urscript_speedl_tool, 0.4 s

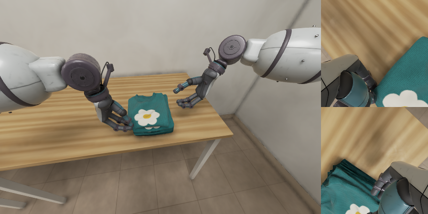R 86 294 395, -92 31 -23, 33 94 -5, 42, tips 21 24 154, 30 87 155, 6 87 155. L -130 363 298, 71 71 -2, 71 -71 -2, 0, tips 15 -57 150, 29 -69 156, 5 -64 153. Base. Head -10 42. Camera 1249, 0 67 74, 100 0 0

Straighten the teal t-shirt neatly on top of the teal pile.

speedl(in_tool([0.046, 0.005, -0.004, -0.16, 0.00, -0.04]), a=5) # right
rq_move(193) # right
set_thumb([0.001, 0.035, -0.005]) # right
set_index([0.000, -0.016, -0.003]) # right
set_middle([0.000, -0.014, -0.003]) # right
speedl(in_tool([0.000, 0.000, 0.000, 0.00, 0.00, 0.00]), a=5) # left
rq_move(255) # left
set_thumb([0.000, 0.000, 0.000]) # left
set_index([0.000, 0.000, 0.000]) # left
set_middle([0.000, 0.000, 0.000]) # left
set_base([0.000, 0.000, 0.000])
set_head([0.00, 0.00])
